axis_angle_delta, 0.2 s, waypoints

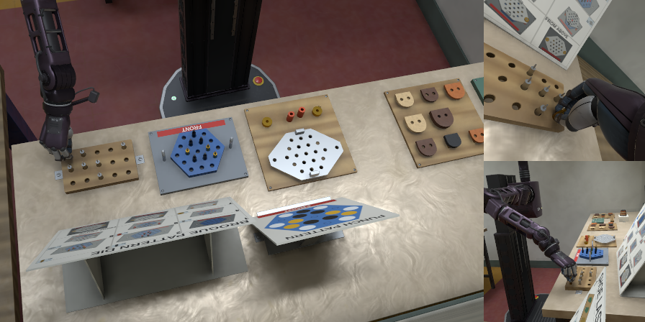R 387 -540 838, 8 -3 -100, 91 -41 9, 1, tips 13 32 104, 21 47 106, 5 45 105, -8 33 52, -17 33 48. Base. Camera 964 -362 1908, -38 20 -90, 29 95 9

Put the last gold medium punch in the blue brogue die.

position: 0.0 -0.1 2.1; gripper: 0.0; thumb: 0.1 0.9 -0.3; index: -0.2 -0.6 -0.3; middle: 0.0 -0.5 -0.2; ring: 0.0 0.0 -0.1; little: 0.0 0.0 -0.1
base: 0.0 0.0 0.0
